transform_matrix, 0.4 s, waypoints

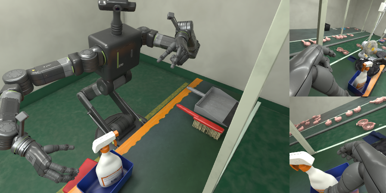R 433 -591 220, 38 75 -54, 90 -44 1, 87, tips 15 -4 124, 21 98 125, 4 98 125, -13 98 122, -27 95 107. L 478 -130 404, -21 -79 -58, -87 42 -26, 71, tips 15 12 123, 15 -105 123, 6 -43 74, -10 -40 66, -21 -39 60. Camera 851 -698 774, -51 59 -63, 76 65 -1
right matrix: 0.229 0.896 0.381 0.433 0.489 -0.445 0.750 -0.591 0.841 0.015 -0.540 0.220; gripper: 0.087; thumb: 0.015 -0.004 0.124; index: 0.021 0.098 0.125; middle: 0.004 0.098 0.125; ring: -0.013 0.098 0.122; little: -0.027 0.095 0.107
left matrix: -0.449 -0.868 -0.210 0.478 -0.450 0.423 -0.786 -0.130 0.772 -0.259 -0.581 0.404; gripper: 0.071; thumb: 0.015 0.012 0.123; index: 0.015 -0.105 0.123; middle: 0.006 -0.043 0.074; ring: -0.010 -0.040 0.066; little: -0.021 -0.039 0.060

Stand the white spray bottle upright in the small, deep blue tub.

right matrix: 0.229 0.896 0.381 0.434 0.489 -0.444 0.751 -0.590 0.842 0.015 -0.540 0.219; thumb: 0.015 -0.005 0.123; middle: 0.004 0.097 0.125; little: -0.028 0.098 0.105
left matrix: -0.450 -0.868 -0.210 0.478 -0.450 0.423 -0.786 -0.130 0.771 -0.259 -0.581 0.404; thumb: 0.015 0.012 0.124; middle: 0.006 -0.044 0.074
